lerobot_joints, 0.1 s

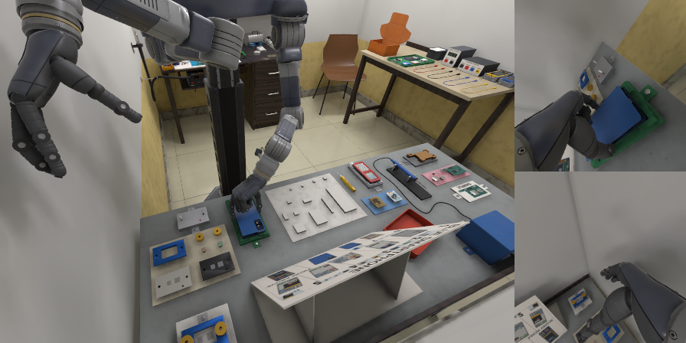R joints -20 102 63 78 -66 -90 13, 613 -332 471, 38 43 -82, 58 -80 -15, 96, tips 15 -12 123, 21 106 124, 4 106 125, -13 107 122, -28 104 102. L joints -6 24 -30 77 37 -61 -66, 481 -88 35, 33 -5 -94, 0 100 -5, 48, tips 15 -4 124, 15 -89 125, 6 -45 67, -10 -41 59, -22 -41 54. Torso joints 631. Base. Camera 933 -218 654, -69 25 -68, 34 94 1
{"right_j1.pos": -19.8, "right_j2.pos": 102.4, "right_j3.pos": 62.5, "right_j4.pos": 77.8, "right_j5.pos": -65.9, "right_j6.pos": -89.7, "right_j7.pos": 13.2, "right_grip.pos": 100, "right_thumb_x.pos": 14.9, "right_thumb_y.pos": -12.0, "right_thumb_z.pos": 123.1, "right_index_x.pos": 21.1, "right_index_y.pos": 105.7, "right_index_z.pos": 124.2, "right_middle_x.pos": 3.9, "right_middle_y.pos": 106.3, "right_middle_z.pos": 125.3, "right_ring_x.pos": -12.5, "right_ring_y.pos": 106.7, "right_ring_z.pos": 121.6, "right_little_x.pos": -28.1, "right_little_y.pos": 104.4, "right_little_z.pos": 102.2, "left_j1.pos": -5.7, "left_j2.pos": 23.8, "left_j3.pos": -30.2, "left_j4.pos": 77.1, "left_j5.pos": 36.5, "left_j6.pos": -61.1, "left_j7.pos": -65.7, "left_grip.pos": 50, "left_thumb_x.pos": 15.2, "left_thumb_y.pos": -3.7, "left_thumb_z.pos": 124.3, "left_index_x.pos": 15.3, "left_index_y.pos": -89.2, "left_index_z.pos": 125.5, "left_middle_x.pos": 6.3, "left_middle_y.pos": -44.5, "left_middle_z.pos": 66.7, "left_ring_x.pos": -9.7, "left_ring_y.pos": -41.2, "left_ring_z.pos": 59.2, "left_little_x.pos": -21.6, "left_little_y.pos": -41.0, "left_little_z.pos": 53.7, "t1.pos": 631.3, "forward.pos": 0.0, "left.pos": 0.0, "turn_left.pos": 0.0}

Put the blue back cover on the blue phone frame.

{"right_j1.pos": -19.8, "right_j2.pos": 102.4, "right_j3.pos": 62.5, "right_j4.pos": 77.8, "right_j5.pos": -65.9, "right_j6.pos": -89.7, "right_j7.pos": 13.2, "right_grip.pos": 100, "right_thumb_x.pos": 14.9, "right_thumb_y.pos": -12.0, "right_thumb_z.pos": 123.1, "right_index_x.pos": 21.1, "right_index_y.pos": 105.6, "right_index_z.pos": 124.3, "right_middle_x.pos": 3.9, "right_middle_y.pos": 106.3, "right_middle_z.pos": 125.3, "right_ring_x.pos": -12.6, "right_ring_y.pos": 106.7, "right_ring_z.pos": 121.6, "right_little_x.pos": -28.2, "right_little_y.pos": 104.3, "right_little_z.pos": 102.2, "left_j1.pos": -5.9, "left_j2.pos": 23.6, "left_j3.pos": -30.3, "left_j4.pos": 77.0, "left_j5.pos": 36.1, "left_j6.pos": -61.0, "left_j7.pos": -65.6, "left_grip.pos": 35, "left_thumb_x.pos": 15.7, "left_thumb_y.pos": -8.5, "left_thumb_z.pos": 125.1, "left_index_x.pos": 14.9, "left_index_y.pos": -85.0, "left_index_z.pos": 125.6, "left_middle_x.pos": 6.3, "left_middle_y.pos": -43.5, "left_middle_z.pos": 67.7, "left_ring_x.pos": -9.7, "left_ring_y.pos": -41.2, "left_ring_z.pos": 60.2, "left_little_x.pos": -21.6, "left_little_y.pos": -40.0, "left_little_z.pos": 54.7, "t1.pos": 631.3, "forward.pos": 0.1, "left.pos": 0.0, "turn_left.pos": 0.0}
